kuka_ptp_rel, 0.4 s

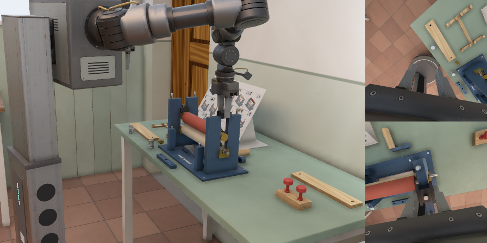R joints 108 46 -120 119 -69 1 -8, 461 -317 234, 3 0 -100, -19 -98 -1, 33. L joints 126 49 -123 129 -72 15 14, 417 331 323, 0 0 -100, 48 -88 0, 43. Torso joints 839. Base. Camera -504 -1303 582, 60 76 -27, 79 -61 3

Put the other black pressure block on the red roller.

R: PTP_REL {A1 -1.49, A2 -0.16, A3 -0.20, A4 -0.52, A5 0.70, A6 -1.27, A7 -0.36}
R: GRIP(20.7)
L: PTP_REL {A1 -0.02, A2 -0.09, A3 0.02, A4 -0.06, A5 0.01, A6 0.04, A7 0.02}
